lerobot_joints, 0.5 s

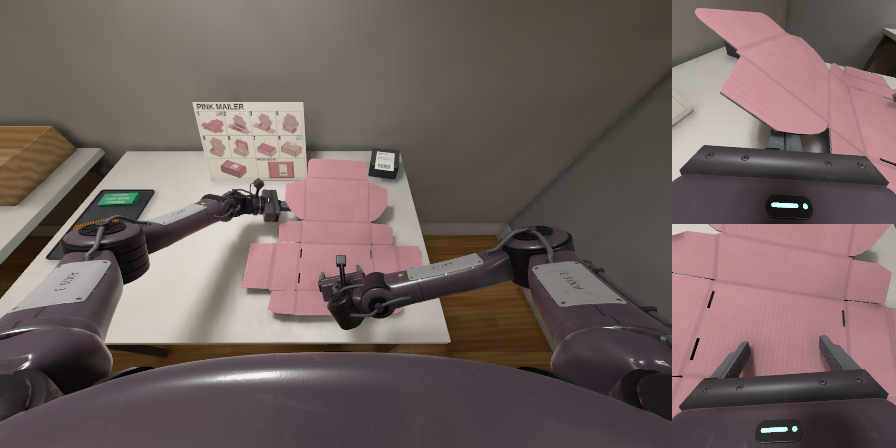R joints 60 27 -114 112 -10 -79 111, 406 -14 41, 70 4 -71, 16 -98 10, 100. L joints 61 33 -99 45 -5 53 57, 645 138 69, 26 -89 -38, -96 -28 1, 1. Torso joints 768. Base. Head 0 54. Camera 129 1 688, 58 0 -81, 0 -100 0
{"right_j1.pos": 59.5, "right_j2.pos": 27.4, "right_j3.pos": -114.5, "right_j4.pos": 112.0, "right_j5.pos": -10.3, "right_j6.pos": -78.7, "right_j7.pos": 110.9, "right_grip.pos": 91, "left_j1.pos": 61.3, "left_j2.pos": 33.3, "left_j3.pos": -99.0, "left_j4.pos": 45.2, "left_j5.pos": -5.1, "left_j6.pos": 52.9, "left_j7.pos": 56.9, "left_grip.pos": 1, "t1.pos": 767.7, "forward.pos": 0.0, "left.pos": 0.0, "turn_left.pos": 0.0, "pan.pos": 0.0, "tilt.pos": 54.3}

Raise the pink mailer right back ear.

{"right_j1.pos": 58.5, "right_j2.pos": 18.1, "right_j3.pos": -122.4, "right_j4.pos": 103.9, "right_j5.pos": -0.3, "right_j6.pos": -81.7, "right_j7.pos": 120.1, "right_grip.pos": 91, "left_j1.pos": 61.3, "left_j2.pos": 32.9, "left_j3.pos": -99.0, "left_j4.pos": 44.5, "left_j5.pos": -5.1, "left_j6.pos": 53.2, "left_j7.pos": 56.9, "left_grip.pos": 5, "t1.pos": 767.4, "forward.pos": 0.1, "left.pos": 0.0, "turn_left.pos": 0.0, "pan.pos": 0.0, "tilt.pos": 54.3}
